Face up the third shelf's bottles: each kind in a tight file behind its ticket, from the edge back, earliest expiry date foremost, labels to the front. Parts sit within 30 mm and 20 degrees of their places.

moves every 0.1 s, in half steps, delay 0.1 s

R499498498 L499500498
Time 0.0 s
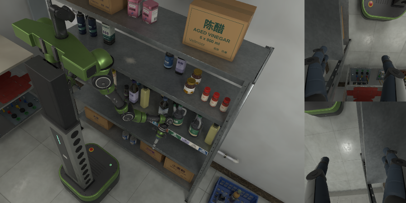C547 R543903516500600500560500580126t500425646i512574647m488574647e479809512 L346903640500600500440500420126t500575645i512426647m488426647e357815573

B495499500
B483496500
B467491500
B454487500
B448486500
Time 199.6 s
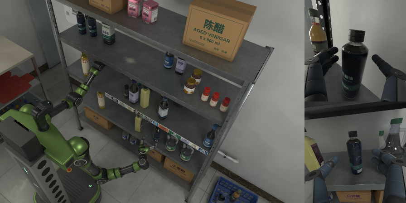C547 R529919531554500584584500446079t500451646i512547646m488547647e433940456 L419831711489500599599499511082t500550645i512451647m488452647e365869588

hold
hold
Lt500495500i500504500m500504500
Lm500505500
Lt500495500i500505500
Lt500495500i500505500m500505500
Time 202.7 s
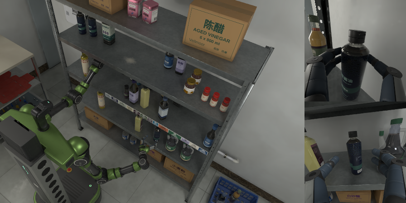C547 R530919532554500584584500446079t500451646i512547646m488547647e433940456 L419826712489500599599499511054t500534644i512463646m488463647e365863589

hold
hold
hold
L498496487
L500496474
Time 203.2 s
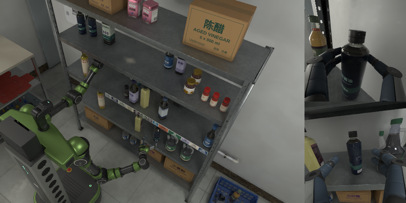C547 R529919532554500584584500446079t500451646i512547646m488547647e433940456 L419826712489500599599499511054t500534644i512463646m488463647e365863589

L503496453
L502494434
L500494412
L497494397
L494496380
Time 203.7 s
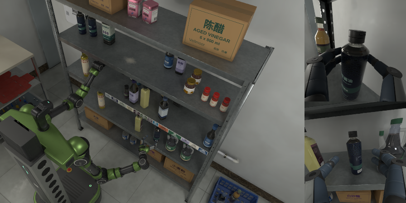C547 R530919532554500584584500446079t500451646i512547646m488547647e433940456 L420826702489500599599500511054t500534644i512463646m488463647e367873586

L487496370
L484496362
L483496361501500502500
L483496361
L483496361
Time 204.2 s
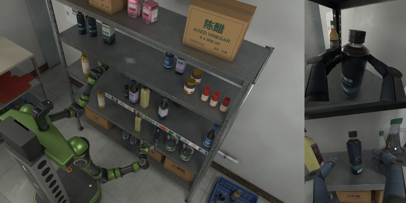C547 R530919532554500584584500446079t500451646i512547646m488547647e433940456 L418826675490500599599500510054t500534644i512463646m488463647e369891575

L482496359
L482496359
L482498359
L483498361
L485498359
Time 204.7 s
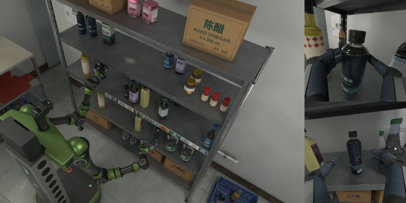C547 R530919532554500584584500446079t500451646i512547646m488547647e433940456 L415826643490499599599500510054t500534644i512463646m488463647e374904559

L485496359
L484496362
L484490365500502500500
L484474377500508500500
L485452393500516500500
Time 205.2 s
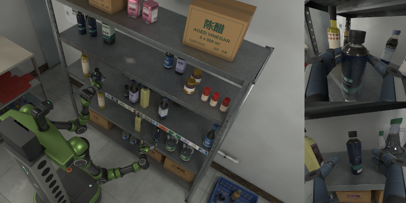C547 R530919531554500584584500446079t500451646i512547646m488547647e433940457 L412825614491499600600500509054t500534644i512463646m488463647e380909544

L486422416500528500500
L489398436500538500500
L492380455500544500500
L496374469500546500500
L504374481500548500500
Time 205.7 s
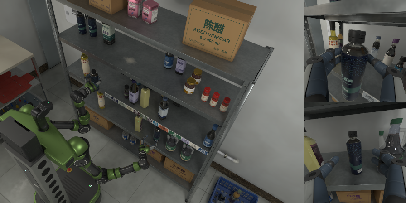C547 R530919532554500584584500446079t500451646i512547646m488547647e433940457 L410810598511500599599500489054t500534644i512463646m488463647e388896546

L510378489500548500500
L512380492500548500500
L508386487500548500500
L498404471500550500500
L483426449500550500500
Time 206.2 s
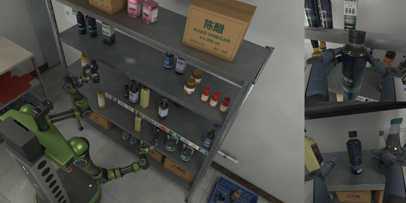C547 R530919532554500584584500446079t500451646i512547646m488547647e433940457 L414785595544500590590500456054t500534644i512463646m488463647e390868564

L464452423500550500500
L451472403500550500500
L444484391500550500500
L441490388500550500500
L444490388500550500500
